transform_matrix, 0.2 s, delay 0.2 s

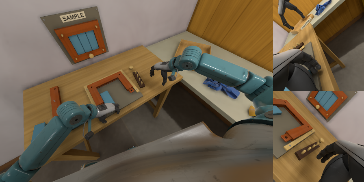R 442 -267 973, 1 0 -100, 94 35 1, 75, tips 15 2 124, 21 91 125, 4 92 125. L 344 43 888, 0 0 -100, -41 91 0, 64, tips 15 -7 124, 22 -86 125, 4 -86 125. Base. Camera 119 -24 1403, 54 -19 -82, -33 -94 0
right matrix: -0.346 0.938 0.006 0.442 0.938 0.346 0.004 -0.267 0.002 0.007 -1.000 0.973; gripper: 0.075; thumb: 0.015 0.002 0.124; index: 0.021 0.091 0.125; middle: 0.004 0.092 0.125
left matrix: -0.910 -0.415 0.002 0.344 -0.415 0.910 -0.003 0.043 -0.001 -0.004 -1.000 0.888; gripper: 0.064; thumb: 0.015 -0.007 0.124; index: 0.022 -0.086 0.125; middle: 0.004 -0.086 0.125
base: 0.000 0.000 0.000

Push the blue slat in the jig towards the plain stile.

right matrix: -0.346 0.938 0.006 0.442 0.938 0.346 0.003 -0.267 0.001 0.006 -1.000 0.973; index: 0.021 0.092 0.125; middle: 0.004 0.093 0.125
left matrix: -0.833 -0.554 0.004 0.367 -0.554 0.833 -0.003 0.051 -0.002 -0.004 -1.000 0.887; index: 0.021 -0.087 0.125; middle: 0.004 -0.087 0.125
